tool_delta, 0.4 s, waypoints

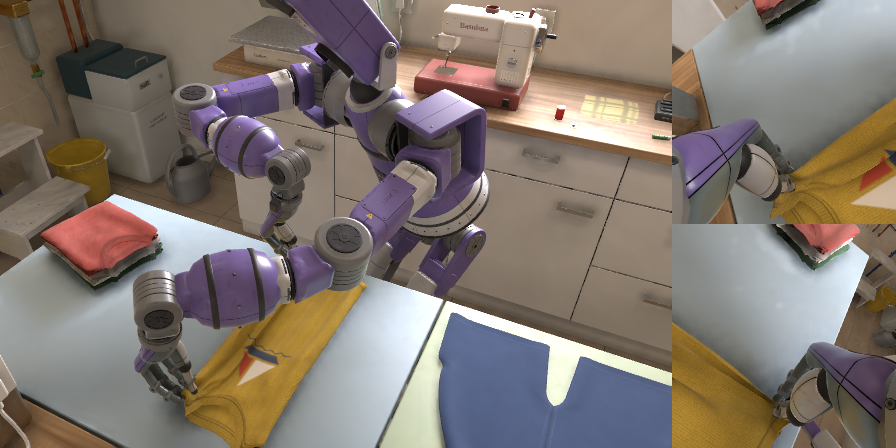R -95 816 935, 45 87 -22, -78 50 38, 0, tips 15 37 125, 21 48 125, 5 48 126, -13 46 122. L -256 815 601, 42 88 -21, 80 -47 -38, 0, tips 16 -38 125, 22 -52 126, 4 -49 125, -12 -47 122. Base. Camera 850, 0 61 79, 100 0 0

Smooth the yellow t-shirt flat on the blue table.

R500515501496500500500t506539479i497477488m500487493r500500500 L500485503500500500500t505463480i496526486m501511494r500500500 B500500500
